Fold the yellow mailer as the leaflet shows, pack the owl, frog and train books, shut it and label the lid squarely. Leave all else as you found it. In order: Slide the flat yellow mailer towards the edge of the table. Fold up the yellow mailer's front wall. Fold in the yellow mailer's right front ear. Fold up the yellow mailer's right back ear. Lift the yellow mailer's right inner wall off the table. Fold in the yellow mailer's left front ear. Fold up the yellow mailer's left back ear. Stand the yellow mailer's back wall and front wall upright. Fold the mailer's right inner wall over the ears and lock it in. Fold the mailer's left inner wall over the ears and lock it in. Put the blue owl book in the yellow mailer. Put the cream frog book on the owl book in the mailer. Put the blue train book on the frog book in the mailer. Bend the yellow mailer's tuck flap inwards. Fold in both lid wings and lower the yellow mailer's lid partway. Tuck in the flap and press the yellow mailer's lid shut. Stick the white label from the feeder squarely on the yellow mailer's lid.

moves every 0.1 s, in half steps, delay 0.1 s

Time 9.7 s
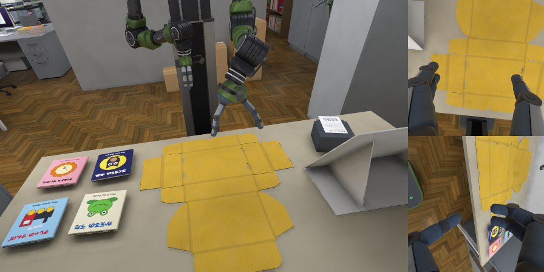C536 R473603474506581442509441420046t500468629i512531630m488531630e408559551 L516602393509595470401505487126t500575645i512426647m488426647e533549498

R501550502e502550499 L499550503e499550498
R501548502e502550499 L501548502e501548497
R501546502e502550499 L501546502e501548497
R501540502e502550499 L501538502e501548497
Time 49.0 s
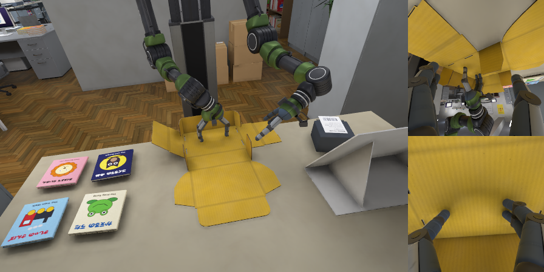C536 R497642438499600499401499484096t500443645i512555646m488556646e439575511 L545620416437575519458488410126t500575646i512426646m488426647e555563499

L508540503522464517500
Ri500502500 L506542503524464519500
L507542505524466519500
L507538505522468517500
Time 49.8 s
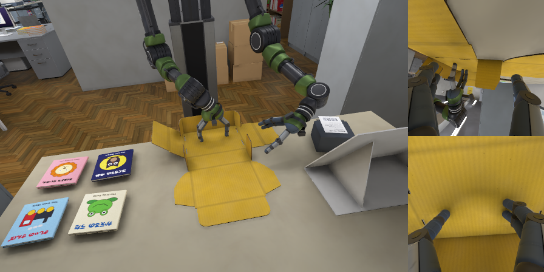C536 R497642438499600499401499484096t500443645i512555646m488556646e439575511 L547631417420559509492505400126t500575646i512426646m488426647e558563500

hold
Lt500502499i500493498m500493497
Li500482491m500480490
Li500479488m500479488
Li500480487m500480487
Li500484488m500486489
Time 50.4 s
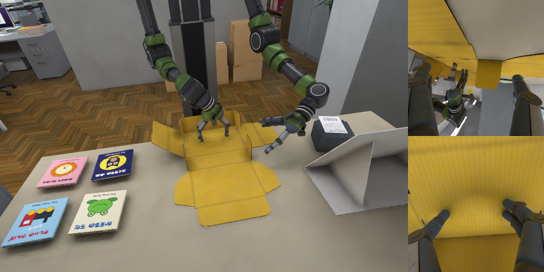C536 R497642438499600499401499484096t500443645i512555646m488556646e439575511 L547631417420559509492505400126t500577645i512412640m488411639e558563500

hold
hold
Lm500498498
hold
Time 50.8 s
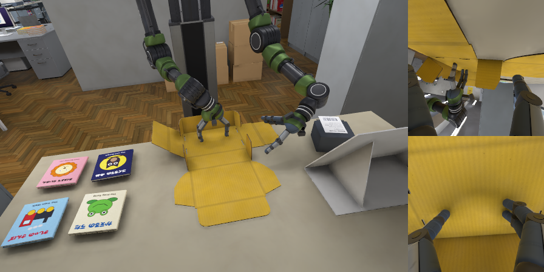C536 R497642438499600499401499484096t500443645i512555646m488556646e439575511 L547631417420559509492505400126t500577645i512397628m488397629e558563500

hold
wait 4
L472516497
L446530494
L428532492
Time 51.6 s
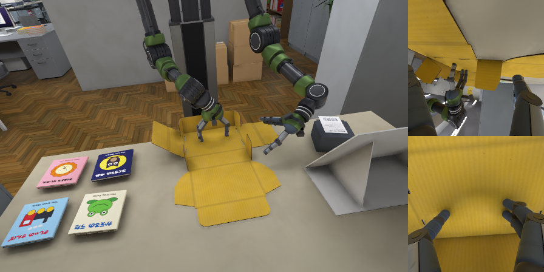C536 R497642438499600499401499484096t500443645i512555646m488556646e439575511 L543633417420559509492505400126t500577645i512396628m488398630e557563500

L430522494
L449512504
L472506517
L490498519
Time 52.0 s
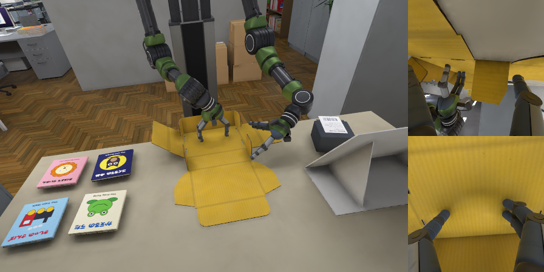C536 R497642438499600499401499484096t500443645i512555646m488556646e439575511 L533636417420559509492505400126t500577645i512396628m488398630e552566502

L496496520502500502500
L498490516501500506500
L496486516499502508500
L496482518499502510500t500495502
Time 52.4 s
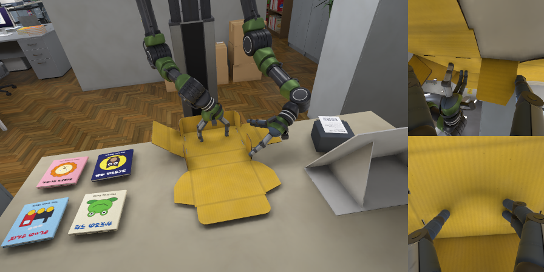C536 R497642438499600499401499484096t500443645i512555646m488556646e439575511 L533635420418557509492505400126t500580643i512396628m488398630e551568506

L496480522499502510500t500492503
L495482526499502510500t500489504
L495482528499504512500t500487505
L492482531499504512500t500484506
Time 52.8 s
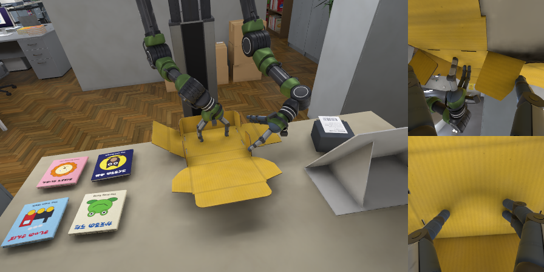C536 R497642438499600499401499484096t500443645i512555646m488556646e439575511 L532631423415552509491503400126t500579643i512396628m488398630e551570510

L492484535500504514500t500483507
L492486539500504514500t500482508
L491490543500504516500
L491496545500506514500t500486506
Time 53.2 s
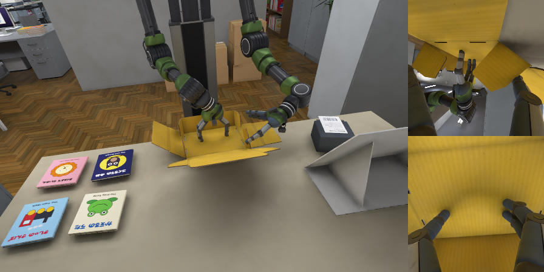C536 R497642438499600499401499484096t500443645i512555646m488556646e439575511 L531627428412546509490501401126t500575646i512396628m488398630e550571513

L489500547502506514500t500490504
L489502545504506515500t500492503
L489506545504504515500
L491508545504504515500t500492502
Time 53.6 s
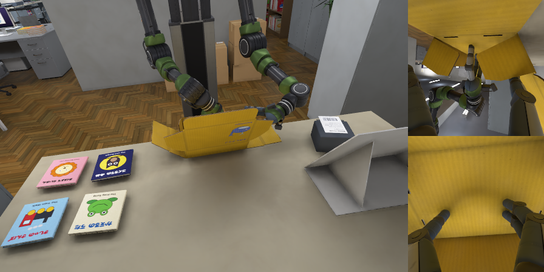C536 R497642438499600499401499484096t500443645i512555646m488556646e439575511 L530626435408538511487498401126t500571648i512396628m488398630e549573518

L493512543503504512500t500492502
L493514543501506508500t500493502
L494518540t500494502
L492518537500504502500
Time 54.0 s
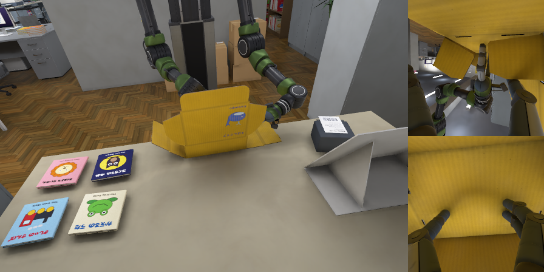C536 R497642438499600499401499484096t500443645i512555646m488556646e439575511 L529627444406532513485497401126t500566649i512396628m488398630e548575523

L492518531500500502500
L488514521500488502500
L481512510500474500500
L473510503502464500500
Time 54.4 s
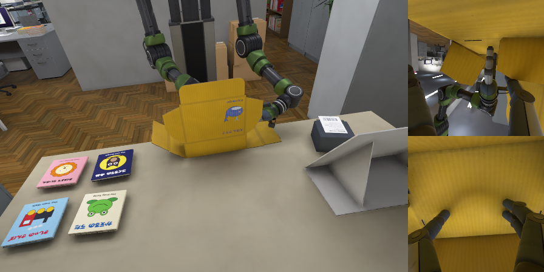C536 R497642438499600499401499484096t500443645i512555646m488556646e439575511 L527629447405531509489495401126t500565650i512396628m488398630e546576527

L470510501502460500500t500497501
L470510499502458500500
L472510499502460500500
L478508498504474500500
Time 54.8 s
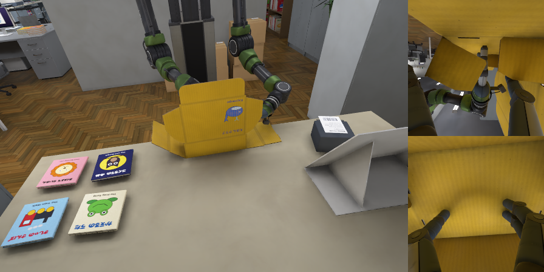C536 R497642438499600499401499484096t500443645i512555646m488556646e439575511 L522629447407531483516493402126t500565650i512396628m488398630e537579544

L488508499504488502500
L494508499504496502500
hold
L498508500
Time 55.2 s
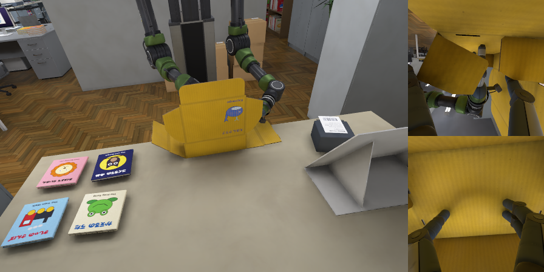C536 R497642438499600499401499484096t500443645i512555646m488556646e439575511 L521629446408531477522493403126t500565650i512396628m488398630e535579547

Li500504504
Li500512509
Li500519514
Li500516511
Li500522512
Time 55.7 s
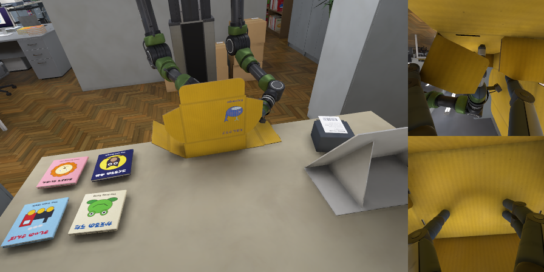C536 R497642438499600499401499484096t500443645i512555646m488556646e439575511 L521629446408531477522493403126t500565650i512408637m488398630e535579547

Li500522511
Li500521509
Li500515505
Li500506501
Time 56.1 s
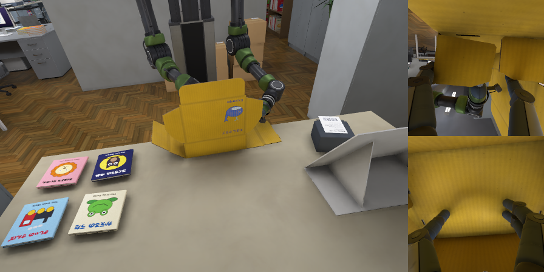C536 R497642438499600499401499484096t500443645i512555646m488556646e439575511 L521629447408531477522493403126t500565650i512427648m488398630e535579547

Lt500498501i500499499
hold
Lt500497501i500499500
Lt500495501i500504501
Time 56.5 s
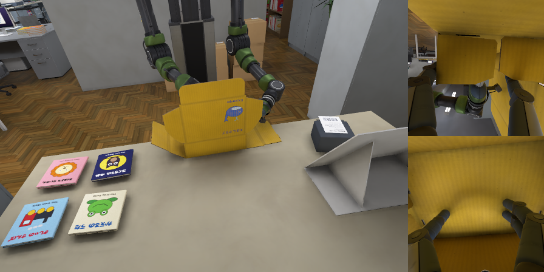C536 R497642438499600499401499484096t500443645i512555646m488556646e439575511 L521629446408531477522493403126t500566650i512430648m488398630e535579547

Lt500494502i500507502
R494520503 Lt500494502i500508502
R494490503
R493456505 Li500504501
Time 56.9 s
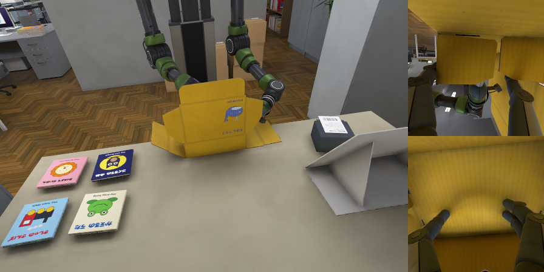C536 R497642438499600499401499484096t500442645i512556646m488555646e439575511 L521629446408531477522493403126t500564651i512434649m488398630e535579547

R493422509 Lt500496501
R492402515t500499500i500501500m500501500 Lt500498500
R490400521500502502500 Lt500500499
R490406521
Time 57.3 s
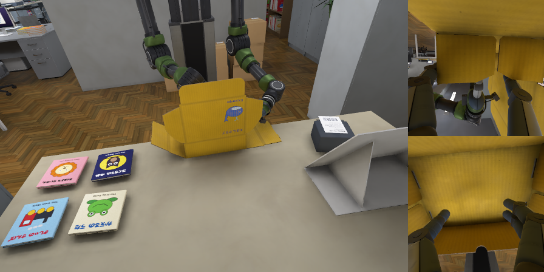C536 R495629440498600499401497485098t500442646i512557646m488557647e437576514 L521629446408531477522493403126t500562651i512434649m488398630e535579547

R492436515 Li500505501
Lt500498500i500506501
Li500507501
hold
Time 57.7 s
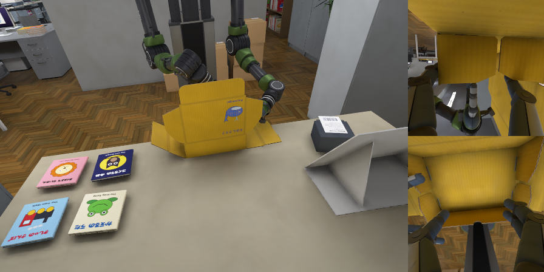C536 R494618443497600499401497486098t500442646i512557647m488557647e437576515 L521630446408531477522493403126t500563650i512436649m488398630e535579547

hold
Li500505501
R476492495494500495500t500507500i500491500m500491500
R437478487485498486500t500511500i500488500m500488500
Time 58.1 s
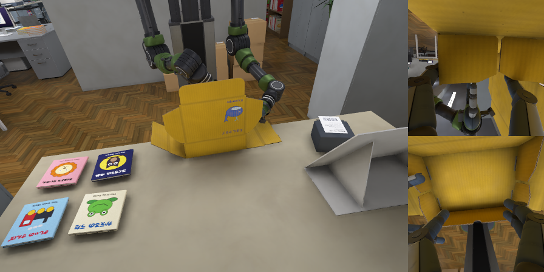C536 R494618443497600499401497485098t500442646i512557647m488557647e436576515 L521630446408531477522493403126t500563649i512437649m488398630e535579547

R402466479476498479500t500511500i500488500m500488500
R384460475471496475500t500511496i500488493m500488493
R380462472471496475500t500511491i500488488m500488488
R381468470471496475500t500512486i500487485m500487485
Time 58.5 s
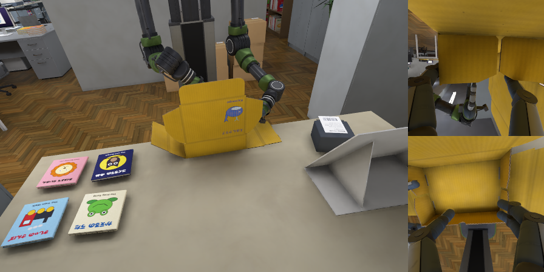C536 R477612438511598485402508483069t500455644i512541643m488541644e428578525 L521630446408531477522493403126t500563649i512437649m488398630e535579547

R381476466472496477500t500509493i500498499m500498499
R381486464474496479500t500512496i500494499m500494499
R380496460476494479500t500503495i500498497m500498497
R380506456476494479500t500507497i500493495m500493495
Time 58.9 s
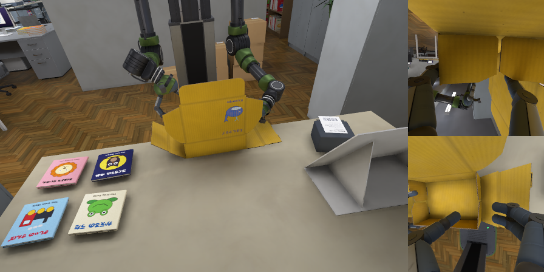C536 R456608432526592469404520478047t500469635i512533637m488533637e425578529 L521630446408531477522493403126t500563649i512437649m488398630e535579547

R384518455478492481500t500513494i500490495m500490495
R389532453478492483500t500498500i500502500m500502500
R395546452478494485500t500496499i500502499m500502499
R399558452478494485500t500491499i500506499m500506499
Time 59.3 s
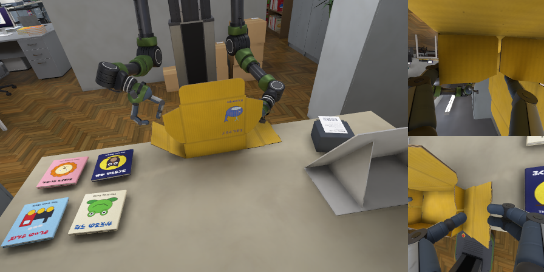C536 R435612423539582459409528470035t500474630i512527632m488527632e422578522 L521630446408531477522493403126t500563649i512437649m488398630e535579547

R420552463481496490500t500496499
R454530479
Rt500499500
hold
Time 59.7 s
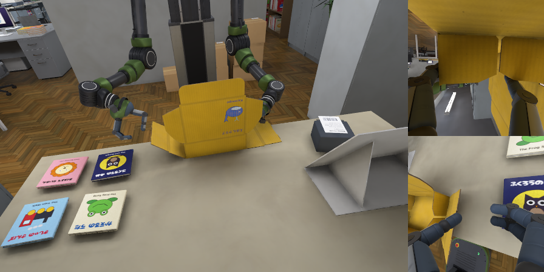C536 R423619416545575452412531465045t500468630i512531631m488531631e417576516 L521630446408531477522493403126t500563649i512437649m488398630e535579547

hold
hold
R500500502500500500500
R500502504
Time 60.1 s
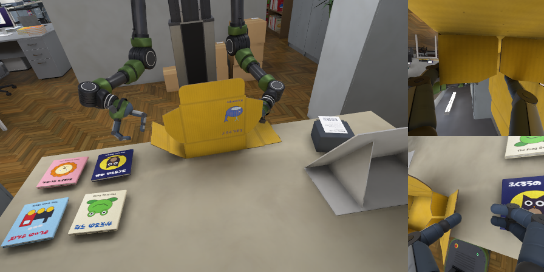C536 R423619416545575451411530465046t500468630i512531630m488531631e417576516 L521630446408531477522493403126t500563649i512438649m488398630e535579547

R495514526498500500500
R490528551496500500500
R486542569494498499500
R486548569
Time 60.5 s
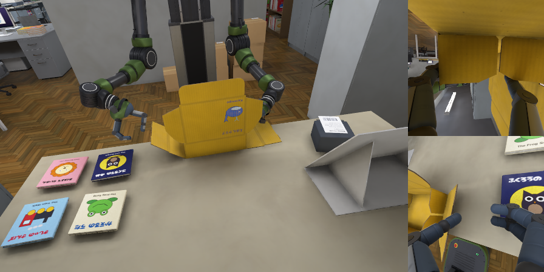C536 R422622420545575451411530465046t500468630i512531630m488531631e418577519 L521630446408531477522493403126t500563649i512438649m488398630e535579547

R490556551496500500500
R497562528498500500500
R511540513
R523506507
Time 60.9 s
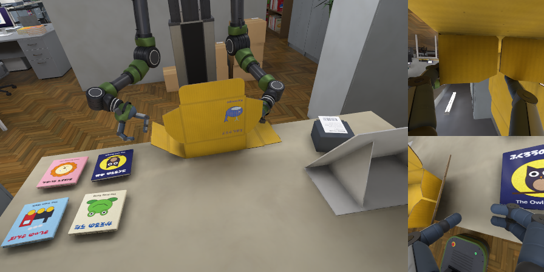C536 R420633430546573449412530464046t500468630i512531630m488531631e420578525 L521630446408531477522493403126t500564649i512438649m488398630e535579547

R539470508
R549448510500502502500
R564438507
R572436502500502502500
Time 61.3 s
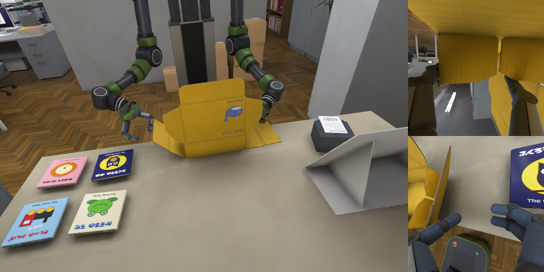C536 R427628431545573449411529464046t500468630i512531630m488531631e424579531 L521630446408531477522493403126t500564649i512438649m488398630e535579547

R570448488
R561464473
R557476460
R553482456498502500500
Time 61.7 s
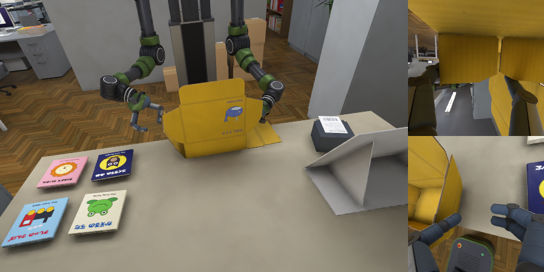C536 R438620429544574449411528464046t500468630i512531630m488531631e425579533 L521630446408531477522493403126t500564649i512438649m488398630e535579547

R555488456498502502500
R555494458
R555496458
R557496458
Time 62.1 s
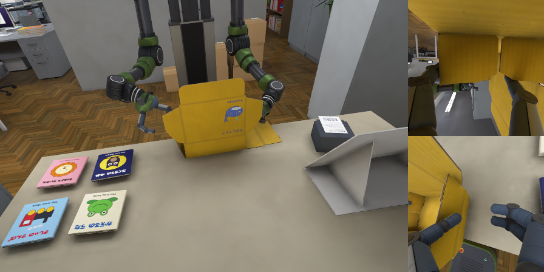C536 R449617420543574448410527465046t500468629i512531630m488531631e424578527 L521630446408531477522493403126t500564649i512438649m488398630e535579547

R563500475500504504500
R569504496499508510500
R567510512497508512500
R559512513497508510500
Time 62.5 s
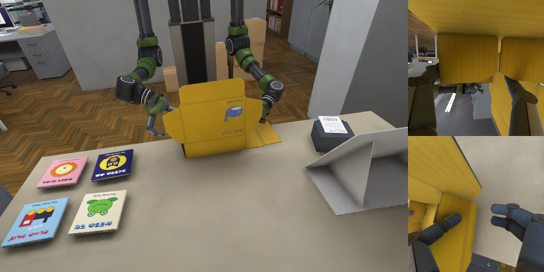C536 R460618416539575447408524468046t500468629i512531630m488531631e426578527 L521630446408531477522493403126t500563649i512438649m488398630e535579547

R549520510
R541530509t500497501
R535538508
R527544507t500496501
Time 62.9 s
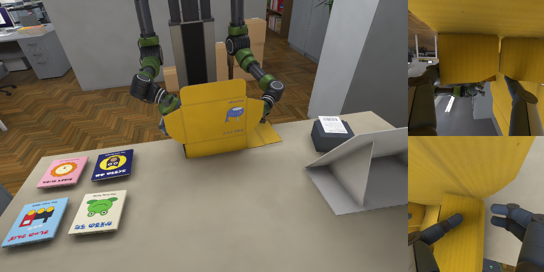C536 R468621417535576445407521470044t500470629i512531630m488531631e426578529 L521630446408531477522493403126t500563649i512438649m488398630e535579547

R519546506t500496501
R512544503
R506532503t500496502
R502518502500500502500
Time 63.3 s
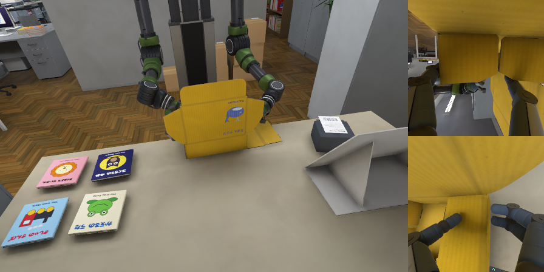C536 R472628418535576445407521470046t500468629i512531630m488531631e426578528 L521630446408531477522493403126t500564649i512438649m488398630e535579547

hold
Rt500499501
Rt500500501
R498504502t500503500i500497500m500497500
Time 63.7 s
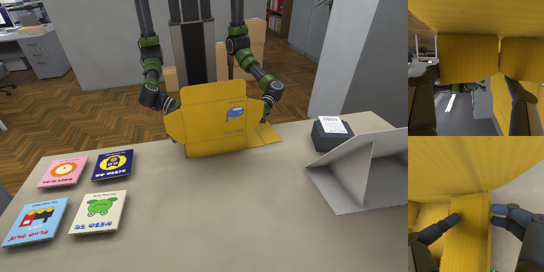C536 R472630418534576445407520470049t500465630i512531630m488531631e426578528 L521630446408531477522493403126t500564649i512438649m488398630e535579547

R495514507503506510500t500506499i500495500m500495500
R494528513506514519500
R492536513507518527500i500495500m500495500 L498506502
R493536509507518529500t500501499i500498499m500498499 L498502502
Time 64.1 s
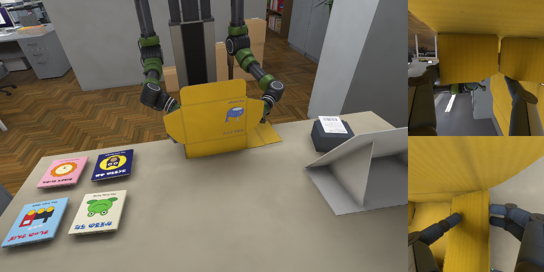C536 R472633419526579445404515475041t500469630i512528630m488528631e426579530 L521630446408531477522493403126t500564649i512438649m488398630e535579547

R494534503507518529500t500501499i500498499m500498499 L498498502
R496530502507516527500t500503499i500496499m500496499 L498496502
R496522500507514523500i500497500
R496516500506512521500
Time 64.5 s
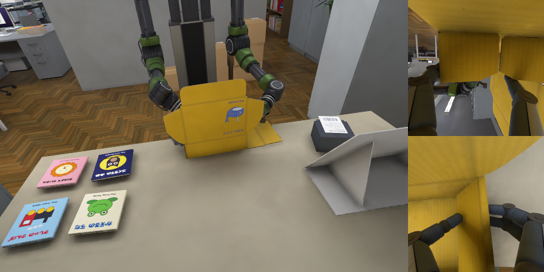C536 R470639420506585447401498486036t500471628i512525630m488525630e427579529 L521629446408531478522494403126t500563649i512439650m488398630e535579548

R496512502506510517500t500503500i500497500m500497500
R494512501504508515500t500503500m500497500
R496510502505506511500t500504499i500497499m500497499 Lt500499500
R496508502505504509500t500504499i500496499m500496499
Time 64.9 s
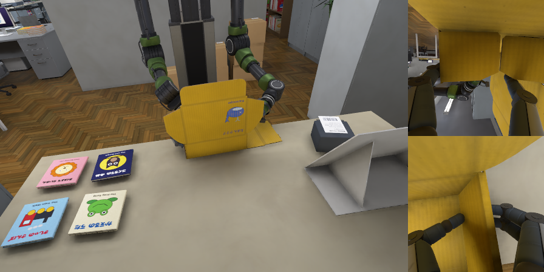C536 R469641420494586450401489492030t500474628i512522630m488522630e428578527 L521629446407531478522495403126t500563650i512439650m488398630e535579548

R498506500t500504499i500496499m500496499
R498504502t500504499i500496499
Rt500502500i500497500m500497500
Rt500501501
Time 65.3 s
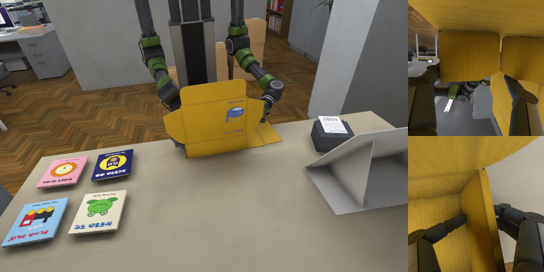C536 R469642420491587452401486493025t500478627i512520629m488520629e429578526 L521629446407531478522495402126t500563649i512439650m488398630e535579548

Rt500499501
Rt500499501i500499500m500499500
Rt500498501
hold
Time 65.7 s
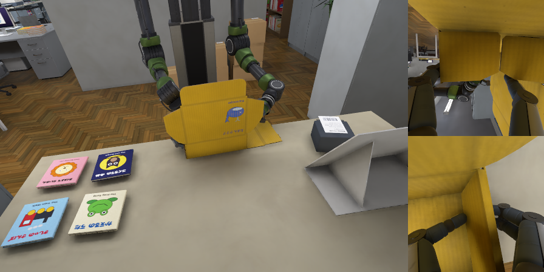C536 R469642420491587452401486493025t500477628i512519630m488519630e429578526 L521629446407531478522495402126t500563649i512439650m488398630e535579548

Rt500501500
R496500500500498496500t500508497i500494498m500494498
R494500499501496490500t500511495i500492497m500492497
R492500499501494488500t500511495i500491497m500491497
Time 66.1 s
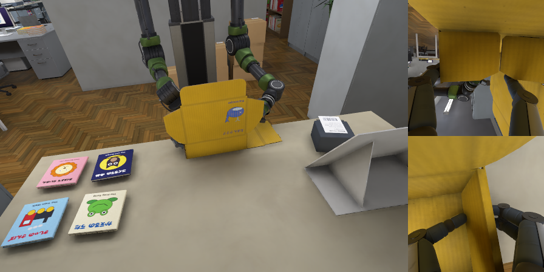C536 R468642420494588452401488491019t500481627i512517629m488517629e428578526 L521629446407531478522495402126t500563649i512439650m488398630e535579548

R494498501501494488500t500509496i500492497m500491497
R498496502501494490500t500507498i500492498m500492498
R498496502501496492500t500507498i500492498m500492498 L500500502
R498496500501496492500t500507498i500492498m500492498
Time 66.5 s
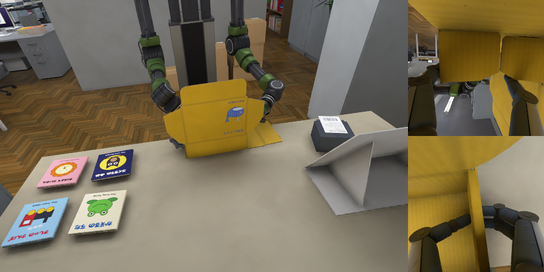C536 R468642420500588453401494488009t500486626i512512628m488512628e428578526 L521629446407531478522495402126t500563649i512439650m488398630e535579548

R498496500501496494500t500508497i500492498m500492498
R498498500501496492500t500508497i500493498m500493498
R496498502501496494500t500509496i500493498m500493498
R496498502501496492500i500493497m500492497
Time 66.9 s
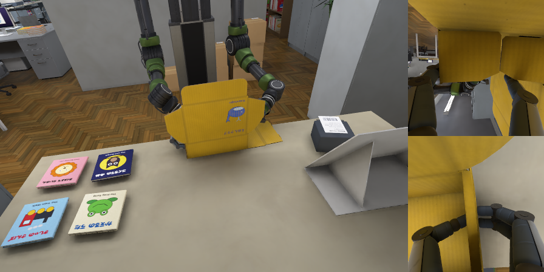C536 R467642420506588454401499485004t500487627i512508628m488509628e428578526 L521629446407531478522495403126t500563649i512439650m488398630e535579548

Rt500510494i500492496
R496498502501498494500t500511494i500492496m500492496
R496498502501496494500
R496498500501496492500
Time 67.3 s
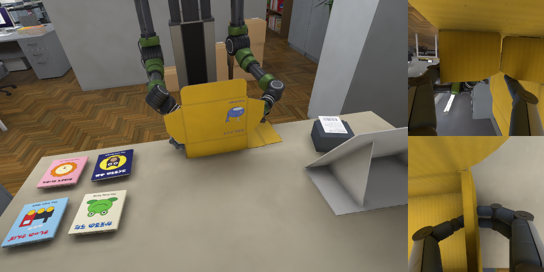C536 R467642420509588454401502484004t500487628i512508629m488508629e428578526 L521629446407531478522495403126t500563649i512440650m488398630e535579548

R496498500501496492500
hold
Rt500512492i500491495m500491495
Rt500512493i500492496m500491496
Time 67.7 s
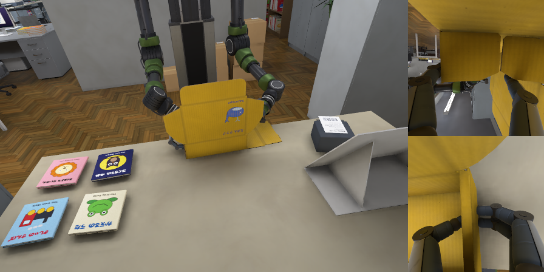C536 R467642419514588455402506482004t500487628i512508629m488508629e427578525 L521629446407531478522495403126t500563649i512440650m488398630e535579548

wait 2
Rt500513491i500490495m500490495
Rt500515490i500489494m500489494
R500496504t500517488i500488493m500487493
Rt500514491i500490495m500490495
Rt500512492i500491495m500491495
Rt500514490i500490494m500489494
